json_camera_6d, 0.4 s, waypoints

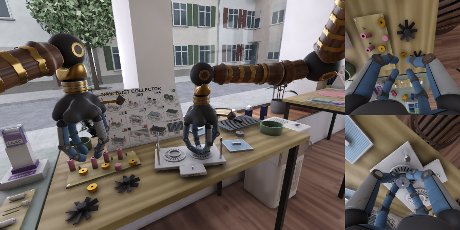R 115 127 654, 5 95 31, -96 13 -23, 35, tips 0 -25 179, 27 0 179, 0 29 180, -27 0 179. L -247 109 494, 6 95 30, 90 8 -43, 36, tips 0 27 179, 28 0 179, 0 -28 179, -28 0 179. Base. Camera 378, -6 -95 -31
{"right": {"position": [0.115, 0.127, 0.654], "rotation": [0.261, 0.288, -0.921, -0.964, 0.128, -0.233], "gripper": 0.035, "thumb": [0.000, -0.025, 0.179], "index": [0.027, 0.000, 0.179], "middle": [0.000, 0.029, 0.180], "ring": [-0.027, 0.000, 0.179]}, "left": {"position": [-0.247, 0.109, 0.494], "rotation": [0.433, -0.295, 0.852, 0.900, 0.083, -0.428], "gripper": 0.036, "thumb": [0.000, 0.027, 0.179], "index": [0.028, 0.000, 0.179], "middle": [0.000, -0.028, 0.179], "ring": [-0.028, 0.000, 0.179]}, "base": [0.000, 0.000, 0.000]}

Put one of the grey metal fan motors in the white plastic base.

{"right": {"position": [0.115, 0.126, 0.654], "rotation": [0.252, 0.280, -0.926, -0.966, 0.134, -0.222], "gripper": 0.043, "thumb": [0.000, -0.030, 0.180], "index": [0.032, 0.000, 0.179], "middle": [0.000, 0.034, 0.180], "ring": [-0.033, 0.000, 0.180]}, "left": {"position": [-0.247, 0.109, 0.494], "rotation": [0.433, -0.294, 0.852, 0.900, 0.083, -0.428], "gripper": 0.035, "thumb": [0.000, 0.028, 0.178], "index": [0.028, 0.000, 0.178], "middle": [0.000, -0.027, 0.178], "ring": [-0.027, 0.000, 0.178]}, "base": [0.000, 0.000, 0.000]}
